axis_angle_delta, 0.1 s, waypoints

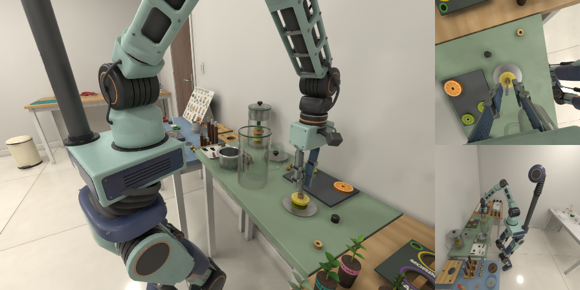R 334 -342 870, 1 -1 -100, -94 34 -1, 28. Base. Camera -177 -501 1205, 65 64 -40, 69 -72 -3

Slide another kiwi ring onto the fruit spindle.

position: 0.6 0.2 4.6; rotation: 0.72 -0.13 -0.69 0.5
base: 0.0 -0.1 0.0
